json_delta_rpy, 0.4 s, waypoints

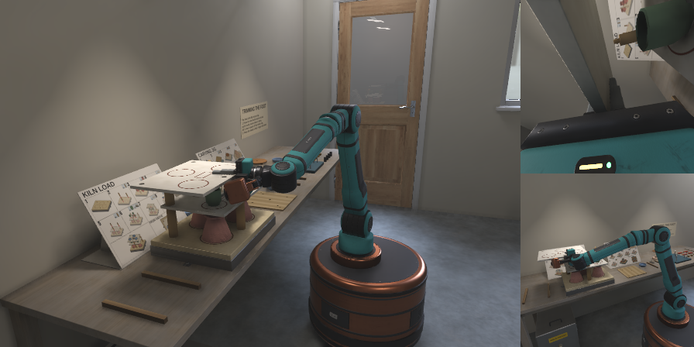R 689 587 315, 98 -19 0, 0 0 -100, 10. Base. Camera 533 1759 648, 1 -96 -27, -100 0 -3

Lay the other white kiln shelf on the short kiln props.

{"arm": {"position": {"x": -30.4, "y": -165.9, "z": 15.4}, "rotation": {"roll": -0.1, "pitch": -2.2, "yaw": -0.1}, "grip": 0.00}}
